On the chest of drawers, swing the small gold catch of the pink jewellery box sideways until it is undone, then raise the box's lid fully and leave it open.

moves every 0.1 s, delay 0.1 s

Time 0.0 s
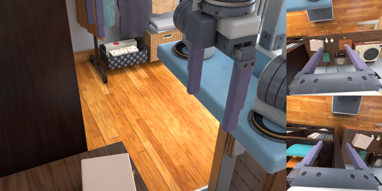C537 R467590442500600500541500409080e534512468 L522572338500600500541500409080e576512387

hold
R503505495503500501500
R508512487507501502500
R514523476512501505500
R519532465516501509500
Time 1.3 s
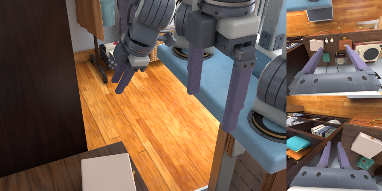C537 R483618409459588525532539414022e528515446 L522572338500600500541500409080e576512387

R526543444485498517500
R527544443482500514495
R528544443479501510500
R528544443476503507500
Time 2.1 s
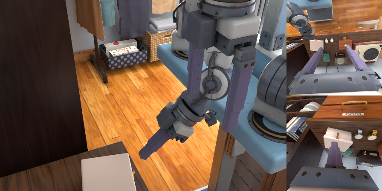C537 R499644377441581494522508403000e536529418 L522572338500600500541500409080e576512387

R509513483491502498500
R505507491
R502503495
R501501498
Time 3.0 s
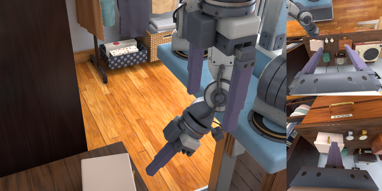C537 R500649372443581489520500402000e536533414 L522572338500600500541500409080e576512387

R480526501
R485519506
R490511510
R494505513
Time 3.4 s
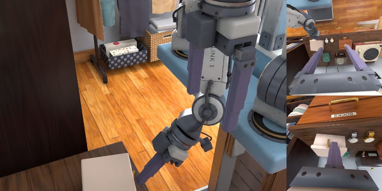C537 R494656373442581489519500402000e533537409 L522572338500600500541500409080e576512387

R496503515
R497503515
R497505516
R497505514
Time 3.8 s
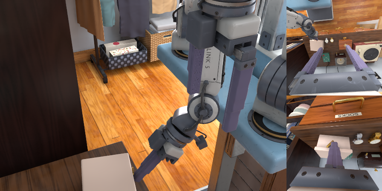C537 R493657377443581489519500402000e532537410 L522572338500600500541500409080e576512387

R498505512
hold
hold
hold
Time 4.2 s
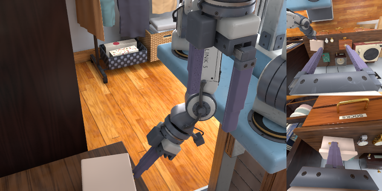C537 R493658380443581489519500402000e531537410 L522572338500600500541500409080e576512387

R500500501
hold
hold
R497497500
R496494499
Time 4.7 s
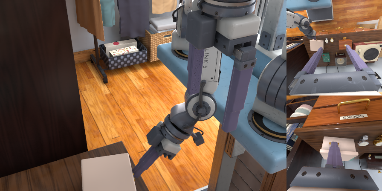C537 R492658380442581489519500402000e531537410 L522572338500600500541500409080e576512387

R495490499500500501500
R497486499
R496479499499500502500
R495473499499500503500
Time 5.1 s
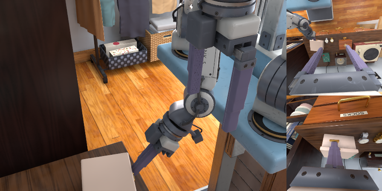C537 R491654380442581489519500402000e531534412 L522572338500600500541500409080e576512387

R491467499499500504500
R487464498499500504500
R482462497499500504500
R477462496499500505500
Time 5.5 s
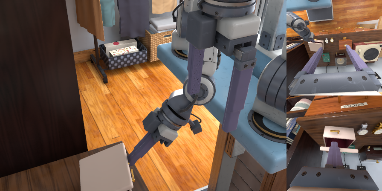C537 R488644379439578488519500402000e531528420 L522572338500600500541500409080e576512387

R473465495499500505500
R469468494500500505500
R466474494499500505500
R465479493499500505500
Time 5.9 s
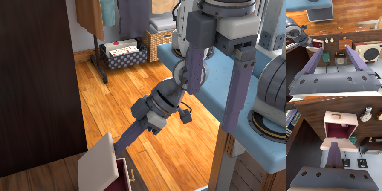C537 R479634378435575487519500402000e528524425 L522572338500600500541500409080e576512387

R466485494
R467490494500500503500
R469494495500500502500
R472496494
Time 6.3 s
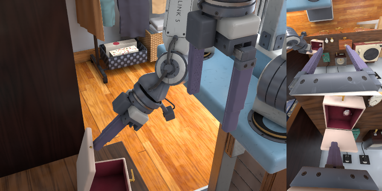C537 R467630376432572487520500402000e524525426 L522572338500600500541500409080e576512387

R475498495
R478499496
R485500497
hold
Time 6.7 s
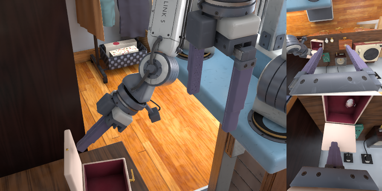C537 R461629374432572487519500402000e520526426 L522572338500600500541500409080e576512387

hold
R499500500
hold
hold
R509495500500500499516
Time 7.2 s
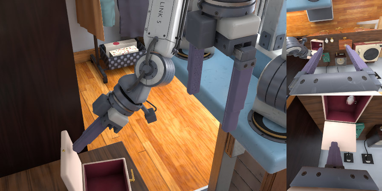C537 R461629374432572486520500402000e520526425 L522572338500600500541500409080e576512387

R519490500500500499540
R533483499500500498540
R544479499500500498540
R550476499501500497537
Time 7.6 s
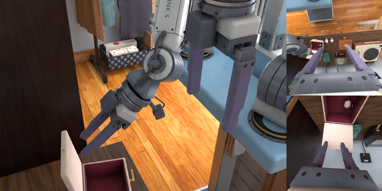C537 R470624374433573486520500402080e524523428 L522572338500600500541500409080e576512387

R552475499
R546478499501500497500
R538483500501500497500
R524489500
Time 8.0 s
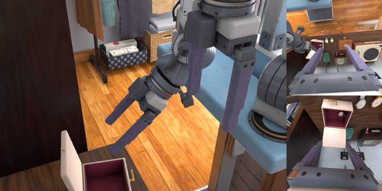C537 R484618374435575487520500402080e532519434 L522572338500600500541500409080e576512387

R513495500
hold
hold
hold
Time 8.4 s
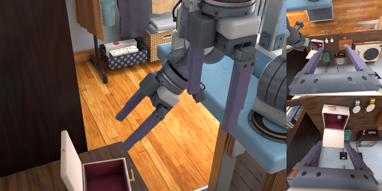C537 R486617374436576487520500402080e533519435 L522572338500600500541500409080e576512387

hold
hold
hold
hold
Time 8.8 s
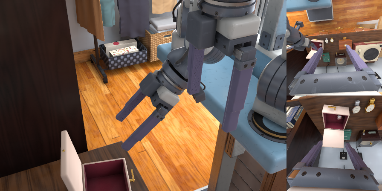C537 R486617374436576487520500402080e533519435 L522572338500600500541500409080e576512387

hold
hold
hold
hold
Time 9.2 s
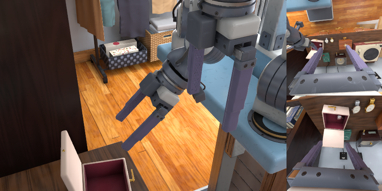C537 R486617374436576487520500402080e533519435 L522572338500600500541500409080e576512387

done
